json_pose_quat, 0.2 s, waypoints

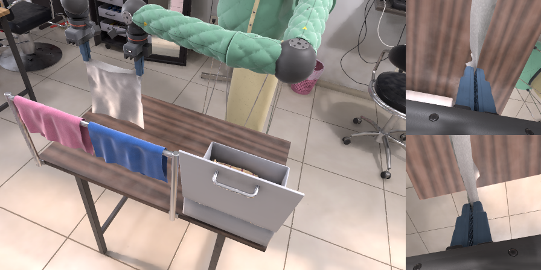R 760 -318 1056, -1 1 -100, 96 28 0, 3. L 697 -103 1063, 0 0 -100, -96 -28 0, 2. Camera 1330 587 1653, -62 -38 -69, -60 80 10
{"right": {"position": [0.760, -0.318, 1.056], "rotation": [0.006, -0.600, -0.800, -0.002], "gripper": 0.003}, "left": {"position": [0.697, -0.103, 1.063], "rotation": [0.000, -0.801, 0.599, 0.001], "gripper": 0.002}}

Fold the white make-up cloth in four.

{"right": {"position": [0.780, -0.342, 1.056], "rotation": [0.003, -0.600, -0.800, -0.001], "gripper": 0.005}, "left": {"position": [0.717, -0.127, 1.063], "rotation": [0.002, -0.801, 0.599, 0.000], "gripper": 0.004}}
